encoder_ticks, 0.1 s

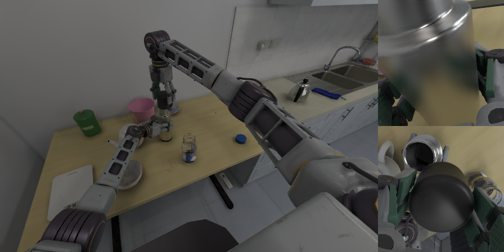R joints 83 22 -62 59 -109 107 -95, 726 -189 1160, 0 0 -100, -81 -59 0, 71. L joints 46 -12 -28 40 -106 33 -68, 785 -194 959, 51 -80 -31, -84 -54 0, 73. Torso joints 434. Camera 106 -37 1528, 69 -31 -66, -41 -91 0
2994,2302,1342,2715,805,3271,971,71,2573,1909,1727,2504,842,2418,1278,73,434

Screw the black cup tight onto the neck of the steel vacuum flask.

3024,2258,1324,2601,787,3241,899,54,2573,1909,1727,2504,843,2418,1277,58,434
